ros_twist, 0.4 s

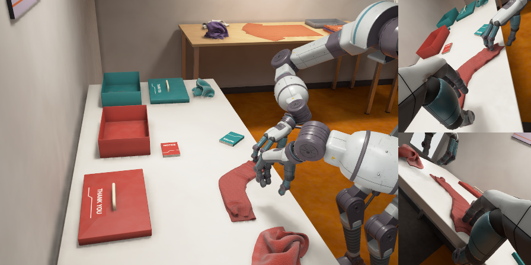R 574 -110 5, 40 13 -91, 86 28 42, 67, tips 22 14 153, 30 101 155, 6 102 154. L 697 156 97, 1 -1 -100, -34 94 -1, 41, tips 22 -27 153, 29 -89 155, 6 -89 154. Base. Camera 1248 976 789, -30 -83 -47, -94 33 2

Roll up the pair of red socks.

right_twist: {linear: {x: -0.012, y: -0.003, z: 0.000}, angular: {x: 0.04, y: -0.14, z: 0.00}}
right_gripper: {position: 0.057}
right_thumb: {thumb_x: 0.000, thumb_y: 0.004, thumb_z: 0.000}
right_index: {index_x: 0.000, index_y: -0.006, index_z: 0.000}
right_middle: {middle_x: 0.000, middle_y: -0.007, middle_z: 0.000}
left_twist: {linear: {x: 0.000, y: 0.000, z: 0.000}, angular: {x: 0.00, y: 0.00, z: 0.00}}
left_gripper: {position: 0.041}
left_thumb: {thumb_x: 0.000, thumb_y: 0.000, thumb_z: 0.000}
left_index: {index_x: 0.000, index_y: 0.000, index_z: 0.000}
left_middle: {middle_x: 0.000, middle_y: 0.000, middle_z: 0.000}
cmd_vel: {linear: {x: 0.000, y: 0.000}, angular: {z: 0.000}}
